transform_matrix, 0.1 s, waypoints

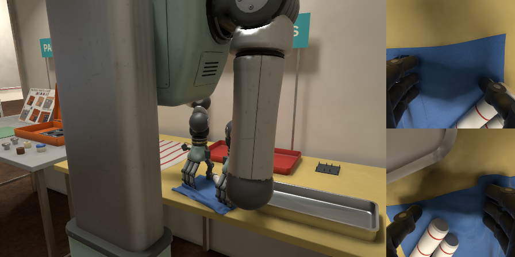R 347 -65 818, -1 0 -100, -95 30 1, 80, tips 0 -47 145, 23 51 146, 0 51 146, -23 51 146. L 399 112 818, -1 1 -100, 96 -28 -1, 78, tips 0 46 145, 23 -49 147, 0 -49 147, -23 -50 147. Base. Camera -464 -425 1281, 81 53 -24, 54 -84 -2
right matrix: -0.301 -0.954 -0.006 0.347 -0.954 0.301 0.000 -0.065 0.001 0.006 -1.000 0.818; gripper: 0.080; thumb: 0.000 -0.047 0.145; index: 0.023 0.051 0.146; middle: 0.000 0.051 0.146; ring: -0.023 0.051 0.146
left matrix: 0.279 0.960 -0.005 0.399 0.960 -0.279 0.005 0.112 0.003 -0.006 -1.000 0.818; gripper: 0.078; thumb: 0.000 0.046 0.145; index: 0.023 -0.049 0.147; middle: 0.000 -0.049 0.147; ring: -0.023 -0.050 0.147
base: 0.000 0.000 0.000

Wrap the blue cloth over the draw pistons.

right matrix: -0.301 -0.954 -0.004 0.345 -0.954 0.301 -0.001 -0.065 0.002 0.003 -1.000 0.817; gripper: 0.065; thumb: 0.000 -0.034 0.145; index: 0.023 0.046 0.147; middle: 0.000 0.046 0.147; ring: -0.023 0.046 0.147
left matrix: 0.278 0.960 -0.005 0.397 0.960 -0.278 0.005 0.112 0.004 -0.006 -1.000 0.817; gripper: 0.068; thumb: 0.000 0.037 0.145; index: 0.023 -0.047 0.147; middle: 0.000 -0.046 0.147; ring: -0.023 -0.047 0.147
